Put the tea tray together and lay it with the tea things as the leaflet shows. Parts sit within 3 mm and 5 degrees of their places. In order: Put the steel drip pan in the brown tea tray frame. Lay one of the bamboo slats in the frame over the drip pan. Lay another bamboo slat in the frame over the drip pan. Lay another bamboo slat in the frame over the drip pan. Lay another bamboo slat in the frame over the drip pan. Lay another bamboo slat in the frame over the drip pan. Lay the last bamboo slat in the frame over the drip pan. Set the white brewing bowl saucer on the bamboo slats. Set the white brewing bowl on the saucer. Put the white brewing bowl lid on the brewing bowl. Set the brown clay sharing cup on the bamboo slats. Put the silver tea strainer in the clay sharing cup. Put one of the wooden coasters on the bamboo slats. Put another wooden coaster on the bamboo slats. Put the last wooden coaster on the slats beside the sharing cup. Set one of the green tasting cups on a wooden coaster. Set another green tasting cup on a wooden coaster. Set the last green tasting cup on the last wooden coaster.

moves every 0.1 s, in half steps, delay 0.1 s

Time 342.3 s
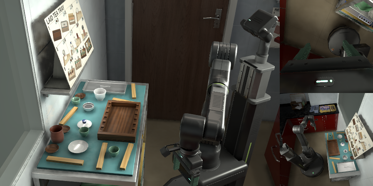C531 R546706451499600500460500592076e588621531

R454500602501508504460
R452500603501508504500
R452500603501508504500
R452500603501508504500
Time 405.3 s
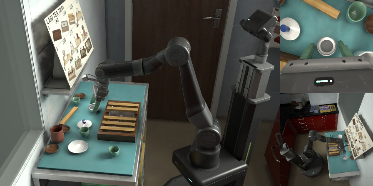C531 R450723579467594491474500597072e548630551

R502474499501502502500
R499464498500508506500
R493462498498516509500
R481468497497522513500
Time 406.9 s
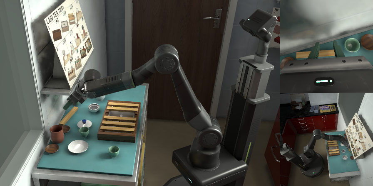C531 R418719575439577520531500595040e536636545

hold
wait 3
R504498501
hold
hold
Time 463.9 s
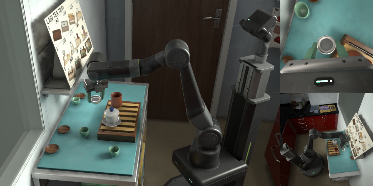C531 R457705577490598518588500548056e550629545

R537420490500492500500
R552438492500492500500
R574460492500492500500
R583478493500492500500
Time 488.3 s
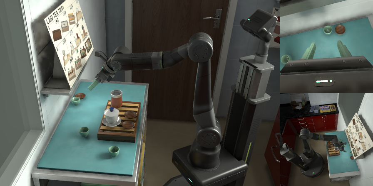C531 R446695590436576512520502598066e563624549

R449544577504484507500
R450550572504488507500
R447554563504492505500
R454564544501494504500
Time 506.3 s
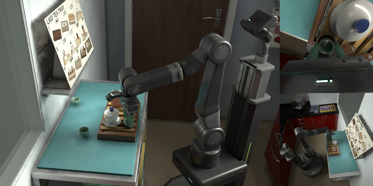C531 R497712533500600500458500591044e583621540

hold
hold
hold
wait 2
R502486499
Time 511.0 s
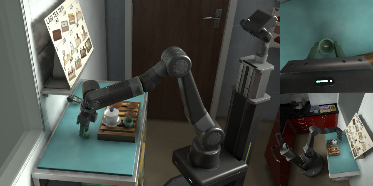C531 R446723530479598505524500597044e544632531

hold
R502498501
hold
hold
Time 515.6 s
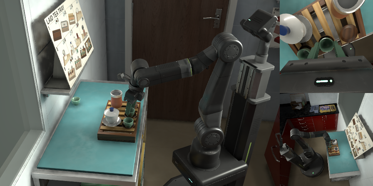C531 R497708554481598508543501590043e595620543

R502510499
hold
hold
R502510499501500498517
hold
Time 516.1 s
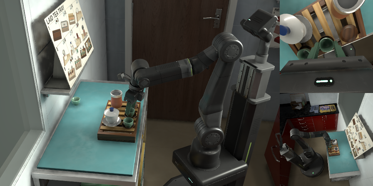C531 R498708554480598508543501590043e596620543

hold
hold
hold
R500498500
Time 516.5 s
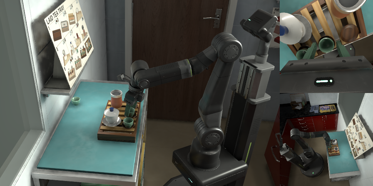C531 R498710554481598509543500590060e595620543

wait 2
R500502500
R498504501
R498506501
R500504500
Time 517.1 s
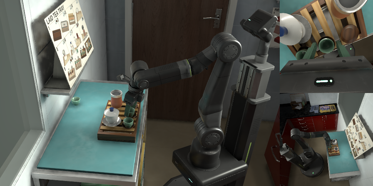C531 R497710554481598509543500590060e594620542

R500504500
hold
R500502500501500502460
R502500499501500502460
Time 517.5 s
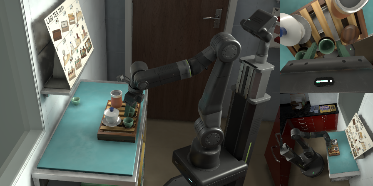C531 R497711554481598509543500590060e594620542

R502498499500500500460
R500498500500500500460
R500500500500500500490
R502500499500500500490
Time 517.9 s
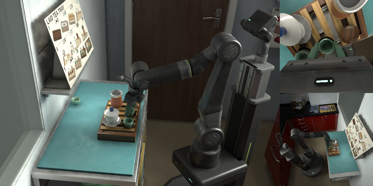C531 R497711554481598509543500590043e594620542

R502500499500500500490
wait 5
R500494500
R500486500
R500480500
R501478498
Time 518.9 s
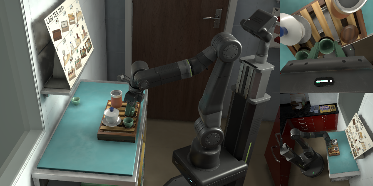C531 R497709554481598509543500590043e595620543

R503482497
R503486497
hold
R502498499
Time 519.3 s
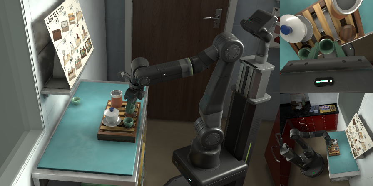C531 R498706554481598509543500590043e597620543

hold
hold
R500508500
R500514500501500502500
R502518499
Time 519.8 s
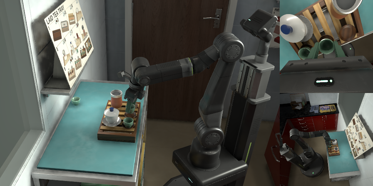C531 R498707554481598509543500590043e596620543

R501518498
R499516498
R500510500
R500506500
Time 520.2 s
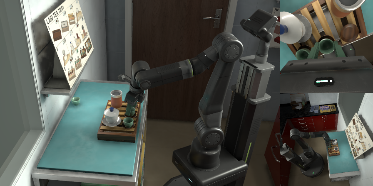C531 R498710553480598509543500590043e596620543

R500504500
hold
R500502500
hold
hold
R500502500500500500517
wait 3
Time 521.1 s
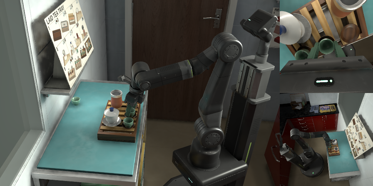C531 R498711554480598509543500590043e595620543

hold
hold
hold
hold
R502486499
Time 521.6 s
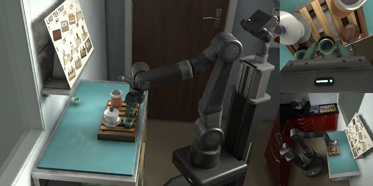C531 R498711554480598509543500590060e595620543

R500470500
R495448505502498506500
R486432516503496512500
R468432540505494517500
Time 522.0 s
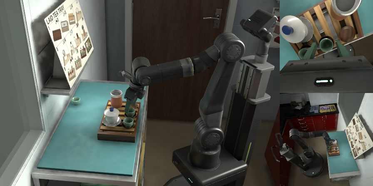C531 R496699556474596510541502591060e600620543

R447446565505492519504
R434464575507492519500
R427476574507492519500
R425486573508492521500
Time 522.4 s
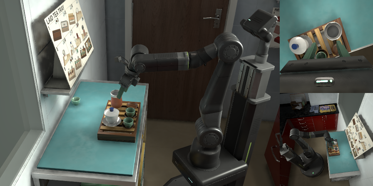C531 R483692570462592512536503593060e594620542

R423494574507494519500
R420502570507494519500
R415506565507494519500
R410508556507494519500
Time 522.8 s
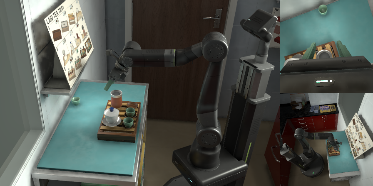C531 R466692585449585514531503595064e580621544

R408508551507494517500
R413514553506494515500
R420524556506496515500
R431544550506496515500
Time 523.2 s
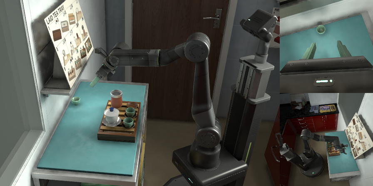C531 R447695597440578515527501596064e563624550

R440558538506496515500
R433550504505496511500
R421536470502498508500
R425534455502500506500
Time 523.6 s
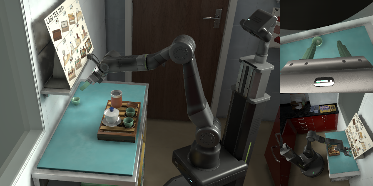C531 R432705600434573516524500597064e549630553

R441536460
R468534476
R491528490
R504514499501500502500
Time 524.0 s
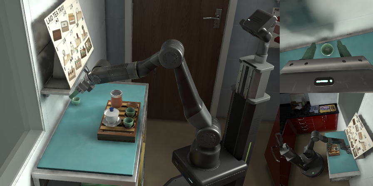C531 R423713594433572517524500597064e541633552

hold
hold
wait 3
R504498499
hold
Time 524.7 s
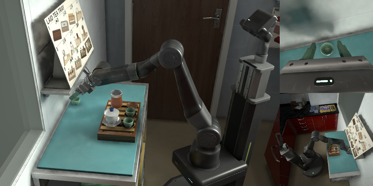C531 R424714594432572517524500597064e541633552

hold
hold
R504512499
R504526499
R502532499
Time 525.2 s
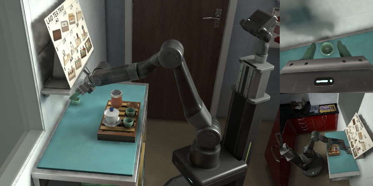C531 R424716594433572517524500597064e540634552

R502528499
R502520499
R501510498
R501504498
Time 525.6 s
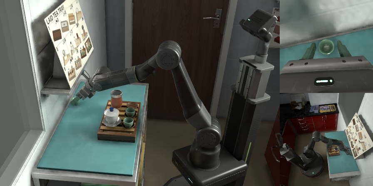C531 R424721594432572517524500597064e538635553

hold
hold
R502496499500500500460
R502496499500500500460
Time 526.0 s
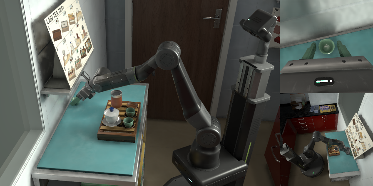C531 R424722594432572517524500597064e538635553

R502498499500500500460
hold
R502498499500500500460
R504498499500500500490
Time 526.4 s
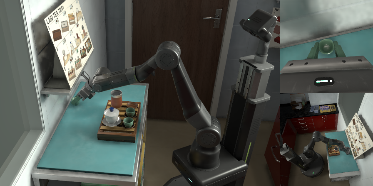C531 R424722594433572517524500597043e538635553

R504498499500500500490
R502498499500500500490
hold
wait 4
R502484499
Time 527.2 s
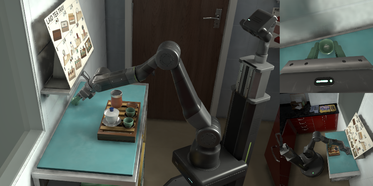C531 R424722594433572517524500597043e538635553

R504468499
R511442503500496500500
R522426506500492500500
R551424513500486500500
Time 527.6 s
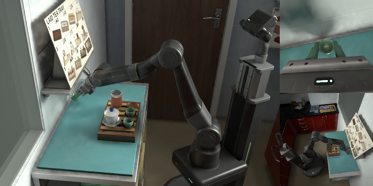C531 R426711595432572515522500598043e544632553

R575432514500482500500
R586440497500478500500
R588450473500474500500
R593468455500472500500
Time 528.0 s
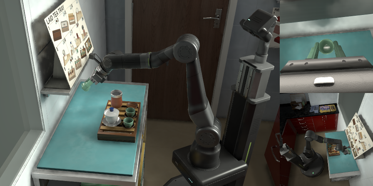C531 R443698594430572504506500600043e562625551

R597484452500474500500
R601490468499472498500
R603486490499470498500
R602472509498472499500
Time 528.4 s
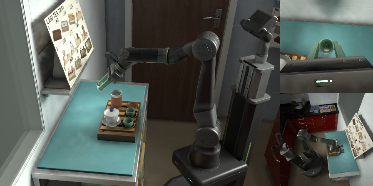C531 R464695588431571490485499599043e579621547

R599464514499476498500
R599472499499480498500
R599490476499482498500
R588514450500484500500
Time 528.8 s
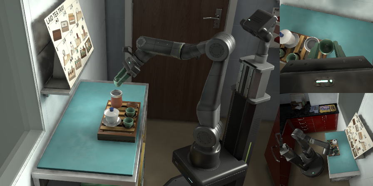C531 R486690588433571479470500595043e593620542

R572536432500486500500
R553552431499486498500
R537558440499488498500
R521550463499492498500
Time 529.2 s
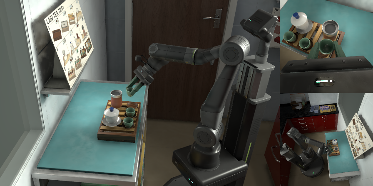C531 R498700574436571472460500592043e603621536

R508534485
R501518498
R501506498502498499500
hold
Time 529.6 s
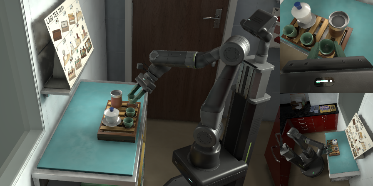C531 R499704572437572471459500591043e602621536

R500500500500500500500
hold
hold
R499508498
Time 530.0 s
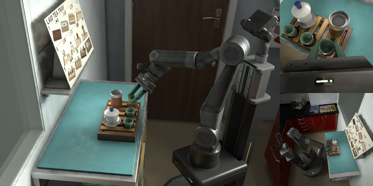C531 R499704572437572471459500591043e602621536

R499516498
R500518500
R500518500
R500514500
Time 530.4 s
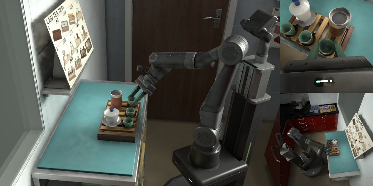C531 R499708572437572471459500591043e600621537

R499510498
R499508498
R500506500
hold
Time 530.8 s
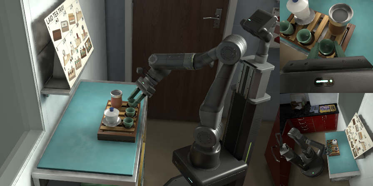C531 R499710572436572471459500591043e599620538

hold
R500502500500500500517
hold
hold
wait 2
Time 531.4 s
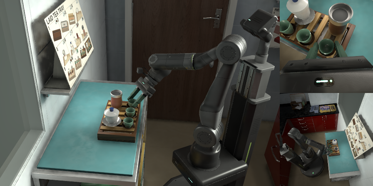C531 R499710572436572471458500591060e599621538

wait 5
R498500499
hold
hold
hold
R499490498
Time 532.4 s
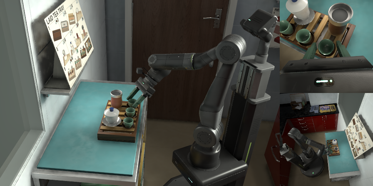C531 R498710572436572471459500591060e599620538

R499476498
R502452499
R502432499
R499420498
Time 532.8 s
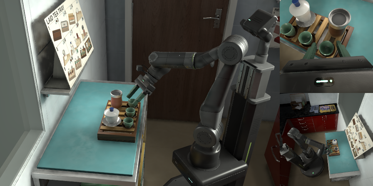C531 R498703572436572471459500591060e603621536

R499414498500500500540
R499410498500500500540
R499412498500500500540
R500418500500500500540
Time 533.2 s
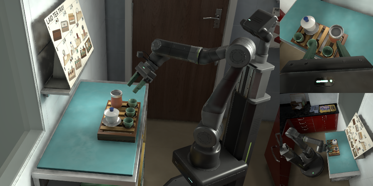C531 R498684572436572471459500591060e609622533

R500426500500500500540
R500448500500500500525
R498474499
R498490499
